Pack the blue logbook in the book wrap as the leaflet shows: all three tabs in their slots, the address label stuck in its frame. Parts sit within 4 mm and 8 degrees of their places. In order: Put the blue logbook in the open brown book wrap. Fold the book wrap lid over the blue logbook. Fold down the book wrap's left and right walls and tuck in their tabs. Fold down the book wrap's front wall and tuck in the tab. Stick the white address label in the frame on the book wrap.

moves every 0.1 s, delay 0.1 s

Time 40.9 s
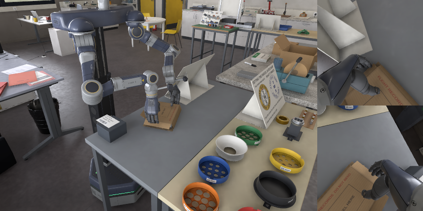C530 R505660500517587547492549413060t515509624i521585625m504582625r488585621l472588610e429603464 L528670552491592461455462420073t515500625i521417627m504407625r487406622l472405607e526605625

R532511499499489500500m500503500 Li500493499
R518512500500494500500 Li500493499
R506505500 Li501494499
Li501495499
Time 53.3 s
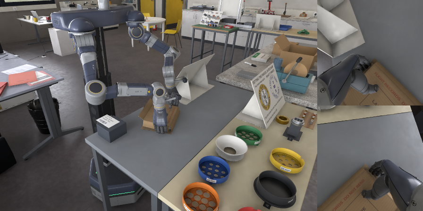C530 R510672494513582557499557418061t515509624i521585625m504583625r488586622l472588610e428607466 L525670541485587453454451426064t515492625i520412625m504413625r487414622l473416611e525607621

Rm501502500 L498501497i501504501
Li500505501
L498501496m500503500
R500502504503499499500m500501500 L498501494i500506500
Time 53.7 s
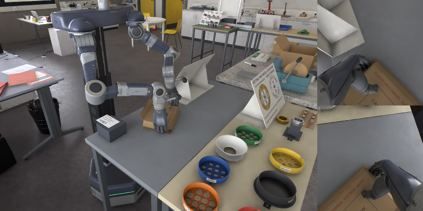C530 R510671494513582556499557418061t515509624i521585626m504584625r488586622l472588610e428607466 L525670541485587452454451426064t515492625i521412625m504414626r487414622l473415610e525607621

R500503504504499499500 L497501491
Rm499502500 L498501489i501507500
Ri501497500 L500501488
Rm499502501 L501501488i501509501m501504500
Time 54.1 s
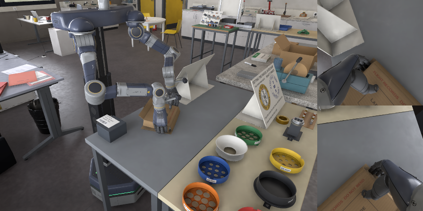C530 R510671494513581558500558419061t515509624i521584626m504584625r487586621l472588610e428607466 L525670539485587453454452425064t515492625i521411625m504414626r487414622l473415610e525607619

R500503504i500497499m500502501 L502500490i501510501
Ri500498499m500503501 L501500492m501504499
Li501511500
Ri500497500 Ll499496499
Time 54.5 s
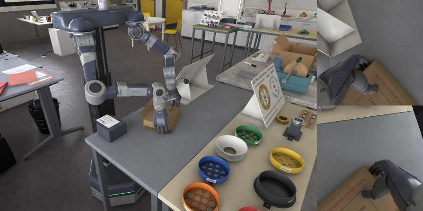C530 R511672494513581558500558419061t515509624i521585625m504584625r488585621l472588610e428607466 L526670538485587453454451425063t515492625i521412626m504415625r487414622l473415610e526607617

Rm500504501 Li501511500
L497500494m500503500
Rm501505501 L496500493498503501500l500497499
L496500493498504501500i500511500l500498499
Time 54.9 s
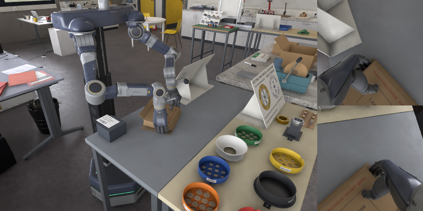C530 R511671494513581558500558419061t515509624i521585625m504584625r488586621l472588610e428607466 L526670537484587453454451426063t515492625i522413625m505415625r487414622l472411609e526607617

Ri500497501 L496500492m499502500
L496500492i500512500
Rm500505501 Ll500498499
R500503504502500500500m500505501 Ll500498499
